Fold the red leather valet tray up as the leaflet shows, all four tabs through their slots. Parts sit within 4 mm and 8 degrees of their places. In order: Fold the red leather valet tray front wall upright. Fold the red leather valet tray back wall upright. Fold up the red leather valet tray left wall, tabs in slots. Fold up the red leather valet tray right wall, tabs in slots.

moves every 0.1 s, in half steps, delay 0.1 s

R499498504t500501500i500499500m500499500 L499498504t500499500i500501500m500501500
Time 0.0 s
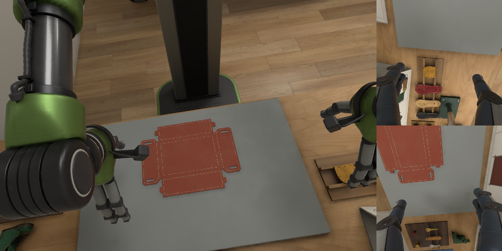C560 R455614286500600500513500401126t500425646i512574647m488574647e447528349 L565614300500600500487500599126t500575645i512426647m488426647e556528363

R509504505497508498500t500509500i500491500m500491500 L488502503496492499500t500491500i500509500m500509500
R525514507492522494500t500512500i500488500m500488500 L466506504487480497500t500488500i500512500m500512500
R537520511487534490500t500511500i500489500m500489500 L447510506478468498500t500489500i500511500m500511500
R545520517486542489500t500510499i500490499m500490499 L435510512476460499500t500489500i500511500m500511500
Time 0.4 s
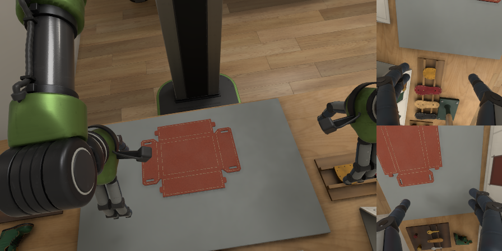C560 R458616286502600497504497400108t500437646i512562647m488562647e447530351 L561615300501600495479505598109t500564646i512438647m488438647e555532368

R547512524488546486500t500511500i500489500m500489500 L430506518476456501500t500489500i500511500m500511500
R548504530491548485500t500511500i500489500m500489500 L429504523479454504500t500489500i500511500m500511500
R547494534494550485500t500512500i500488500m500488500 L431502530482454506500t500489500i500511500m500511500
R546484541497550485500t500511500i500489500m500489500 L431500532484452508500t500489500i500511500m500511500
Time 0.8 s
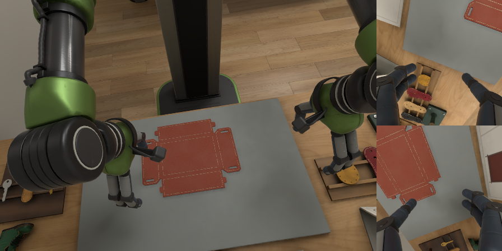C560 R465617289507599490479492403082t500450646i512549647m488549647e446537361 L550616302503599484457516589083t500551646i512451647m488451647e551541381

R547474547498548483500t500511500i500489500m500489500 L432498538487452510500t500489500i500511500m500511500
R546466551501548483500t500512500i500488500m500488500 L433498544489452511500t500489500i500511500m500511500
R546466551504546482500t500512500i500488500m500488500 L432496551492452514500t500489500i500512500m500512500
R545474546506546482500t500512500i500488500m500488500 L432496554495452516500t500488500i500512500m500512500
